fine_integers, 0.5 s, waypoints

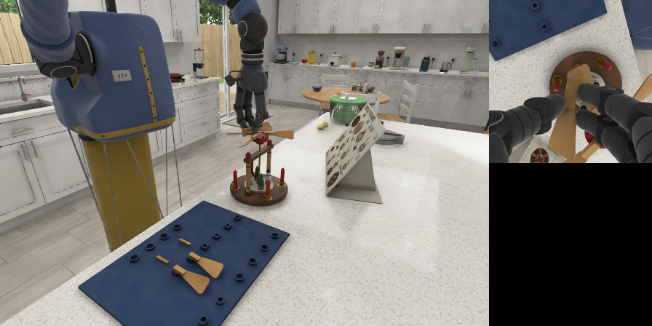R 741 54 286, -4 5 -100, -96 28 5, 10, tips 0 -17 177, 15 15 178, -15 16 178. Base. Camera 1274 -556 530, -62 67 -42, 73 68 0
74077,5365,28645,18868,-25067,-1044,1010,0,-1688,17666,1517,1549,17819,-1517,1596,17791,0,0,0

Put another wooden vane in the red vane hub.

70362,16234,30128,23962,-20175,-1387,0,0,-1160,17451,1517,1181,17683,-1517,1186,17637,1,0,-1
